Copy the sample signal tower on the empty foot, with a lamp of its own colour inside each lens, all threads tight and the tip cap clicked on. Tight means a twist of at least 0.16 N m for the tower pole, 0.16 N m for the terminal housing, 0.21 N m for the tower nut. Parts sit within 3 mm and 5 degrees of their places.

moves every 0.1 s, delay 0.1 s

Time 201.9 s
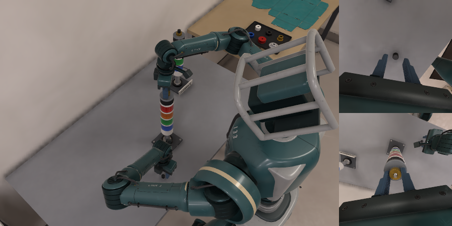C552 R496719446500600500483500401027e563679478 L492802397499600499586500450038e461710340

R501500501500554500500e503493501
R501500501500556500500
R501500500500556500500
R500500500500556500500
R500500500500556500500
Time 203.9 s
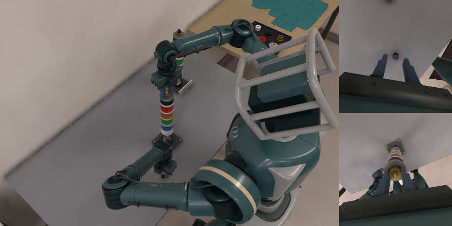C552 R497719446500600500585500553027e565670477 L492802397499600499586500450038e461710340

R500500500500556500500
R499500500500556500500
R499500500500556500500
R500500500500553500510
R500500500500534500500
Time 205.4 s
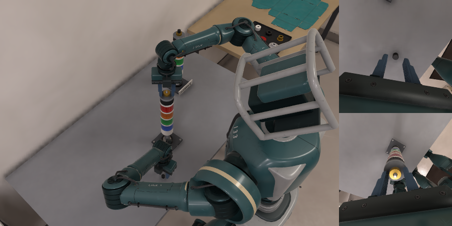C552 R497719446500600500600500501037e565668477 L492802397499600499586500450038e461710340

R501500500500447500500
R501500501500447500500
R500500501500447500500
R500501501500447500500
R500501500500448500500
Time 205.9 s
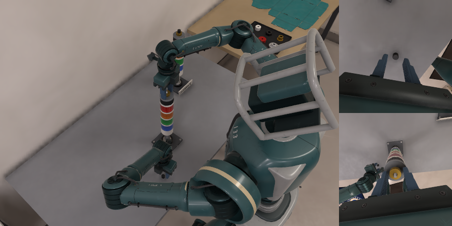C552 R497719446500600500547500588037e565672477 L492802397499600499586500450038e461710340

R500500500500448500500
R500500500500447500500
R500500500500447500500
R500500501500447500500e500500500
R500500501500447500500
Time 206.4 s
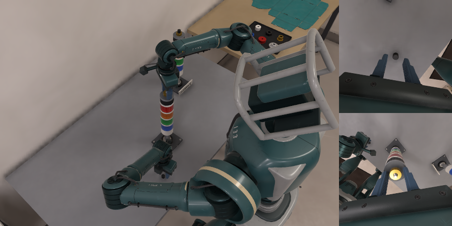C552 R497719446500600500455500589037e564674478 L492802397499600499586500450038e461710340

R500500501500447500500
R500500500500447500500
R499500500500447500500
R499500500500447500500
R499500500500448500500
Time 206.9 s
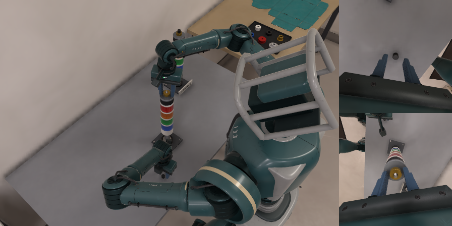C552 R497719446500600500401500514037e564676478 L492802397499600499586500450038e461710340

R500500500500447500500
R500500500500447500500
R500500500500447500500
R499500499500447500500
R499500499500447500500
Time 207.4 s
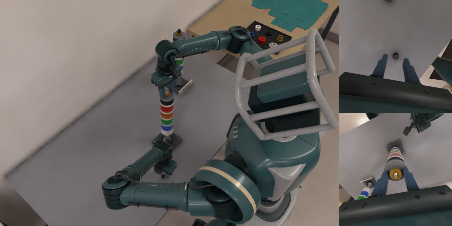C552 R497719446500600500432500427037e564678478 L492802397499600499586500450038e461710340

R500500499500451500500
R500500500501469500500
R500500500501488500500
hold
hold
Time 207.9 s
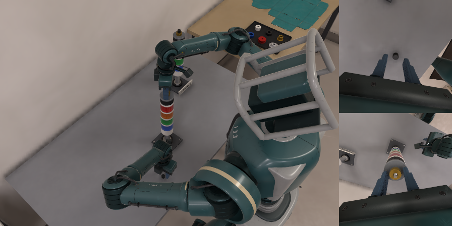C552 R496719446499600501492501400037e563679478 L492802397499600499586500450038e461710340

R500500500500500500481
hold
hold
hold
R500500500500504500500
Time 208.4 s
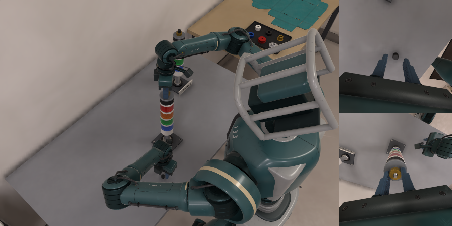C552 R496719446500600501492501400026e563679478 L492802397499600499586500450038e461710340

R501500500500522500500
R501500501499541500500
R501500501499550500500e501493500
R500500500500552500500
R500500500500553500500
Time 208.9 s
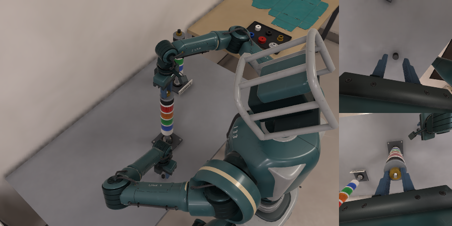C552 R497719446500600501438500421026e564678478 L492802397499600499586500450038e461710340

R501500500500553500500
R501500500500553500500
R501500500500553500500
R501500500500553500500
R501500500500553500500
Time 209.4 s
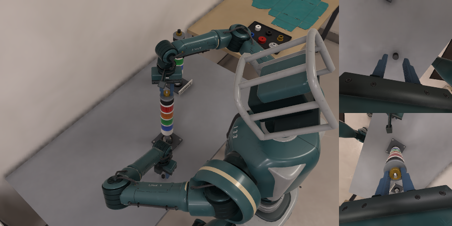C552 R497719446500600501400500506026e564676478 L492802397499600499586500450038e461710340

R500500500500553500500
R500500500500553500500
R500500500500553500500
R500500500500553500500
R500500499500553500500
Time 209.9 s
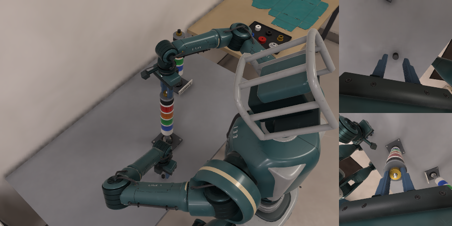C552 R497720446500600500440500580026e564674478 L492802397499600499586500450038e461710340

R500500499501553500500
R500500500501553500500
R500500500500553500500
R500500500500553500500e502491499
R500500500501553500500
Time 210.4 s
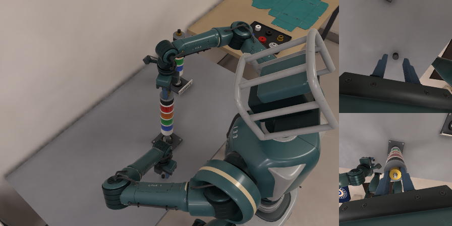C552 R497720446500600500531500595026e565673478 L492802397499600499586500450038e461710340

R500500500501553500500
R500500500501553500500
R500500500500553500500
R499500500500553500500
R499500500500553499500
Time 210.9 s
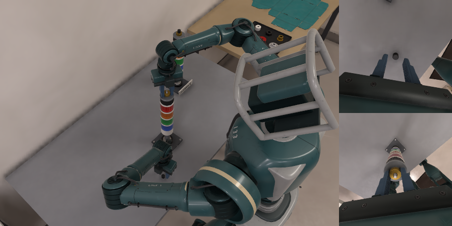C552 R497720446499600500598501519026e565669477 L492802397499600499586500450038e461710340

R500500500500553500500
R500500500500553500500
R500500501500549500511
R500500500500531500500
R500500500500512500500
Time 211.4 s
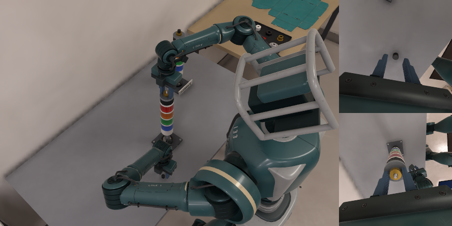C552 R497720446499600500580501439031e566666476 L492802397499600499586500450038e461710340

hold
R500500500500496500500
R500500500500478500500
R500500500500458500500
R500500500500448500500
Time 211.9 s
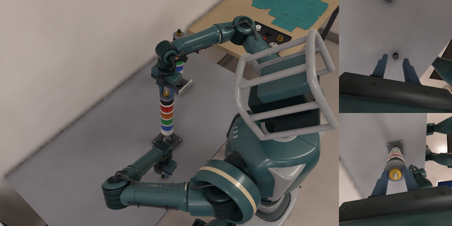C552 R497720446499600500581501441037e566666476 L492802397499600499586500450038e461710340

R501500500500446500500
R501500500500445500500
R501500500500445500500
R500500500500446500500
R500500500500446500500
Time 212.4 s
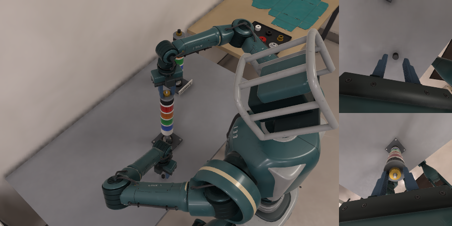C552 R497720446500600500591500542037e565670477 L492802397499600499586500450038e461710340

R500500500500446500500
R500501500500446500500e499502500
R500500500500446500500
R500499500500445500500
R500500501500445500500
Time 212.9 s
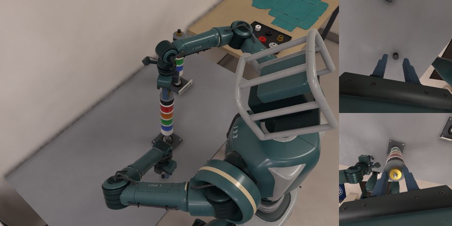C552 R497720446500600500515500599037e565672477 L492802397499600499586500450038e461710340

R500501501500446500500
R500501501500446500500
R500500500500446500500
R500499500500446500500
R500500500500446500500
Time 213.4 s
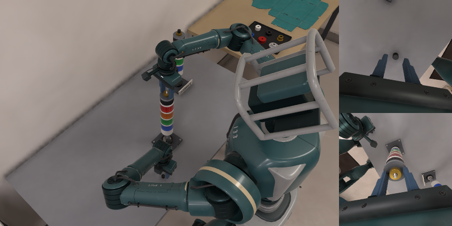C552 R497720446500600501426500567037e564675478 L492802397499600499586500450038e461710340

R500500500500446500500
R499500500500445500500
R499500500500445500500
R500500500500446500500
R500500500500446500500
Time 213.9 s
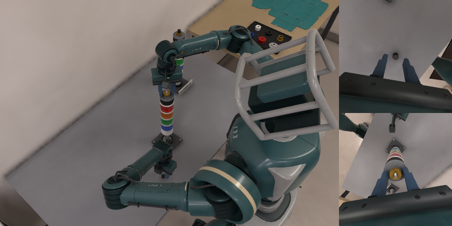C552 R497720446500600501403500474037e564677478 L492802397499600499586500450038e461710340

R500500500500446499500e499499499
R499500500500445499500
R499500500500446500500
R500501500500446500500
R500500500500449500500
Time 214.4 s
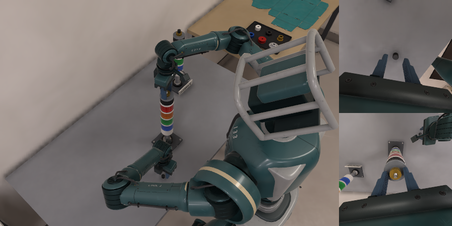C552 R497720446500600500468500405037e563678478 L492802397499600499586500450038e461710340

R500500499500467500500
R500500499500487500500
hold
hold
R500500500500501500480
hold
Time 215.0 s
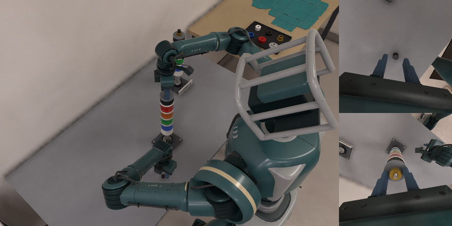C552 R497720446500600500507500400037e563679478 L492802397499600499586500450038e461710340

hold
hold
R500500500500503500500 L500501500
R500500500500522500500 L500509500
R500500501500542500500 L500516500
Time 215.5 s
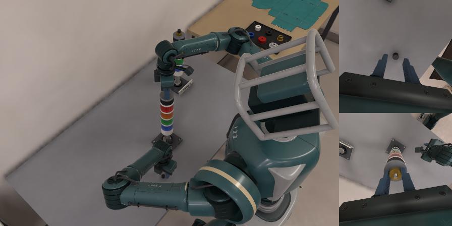C552 R497720446500600500505500400027e563679478 L492802397499600499586500450038e461710340

R500500501500552500500 L500516499499499500500
R500500501500554500500 L500512500
R500500500500555500500
R500500500500554500500 L500502500
R500500500500554500500
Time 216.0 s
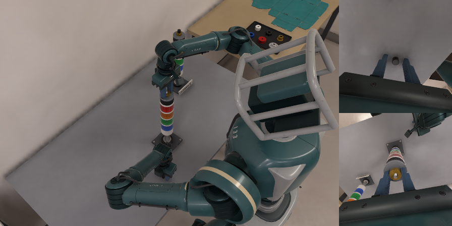C552 R497720446500600500426500433027e564678478 L492808397499600498587499450038e462714341

R500500501500555500500e501495500
R500500500500555500500
R501500500500554500500
R501500500500554500500
R500500500500555500500
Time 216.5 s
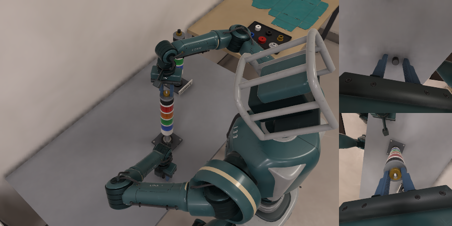C552 R497720446500600500401500515027e564676478 L492809397499600498587500450038e462714341

R500500500500555500500
R500500500500555500500
R500500500500554500500
R500500499500554500500e501492499
R500500499500555500500
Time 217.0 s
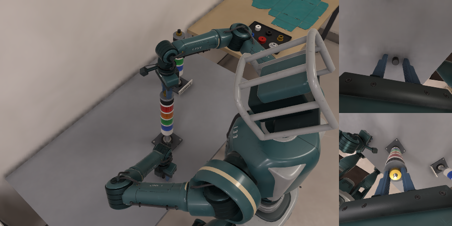C552 R497720446500600500467500594027e564675478 L492809397499600498587500450038e462714341

R500500500500554500500
R500500500500554500500
R500500499500554500500
R500500499500555500500
R499500500500555500500
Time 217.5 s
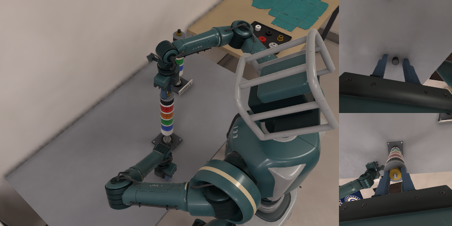C552 R497720446499600500561500579027e565671478 L492809397499600498587500450038e462714341

R499500500500554500500
R499500500500554500500
R500500500500554500500
R499500500500555500500
R499500500500555500500
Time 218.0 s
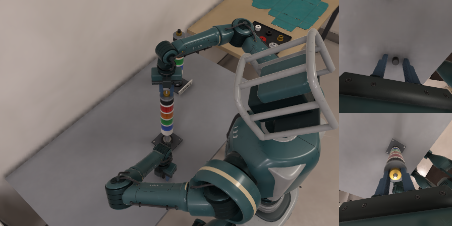C552 R497720446500600500600501493027e565669477 L492809397499600498587500450038e462714341

R499500500500551500510
R500500500500532500500e500493498
R500500500500512500500
R500500500500502500500
R500500500500496500500
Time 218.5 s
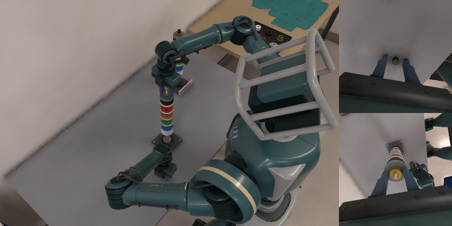C552 R496720446500600501573501431037e565666476 L492808397499600498587500450038e462714341

R500500500500477500500
R501500500500457500500
R501500500500447500500
R500500500500445500500
R500500500500444500500
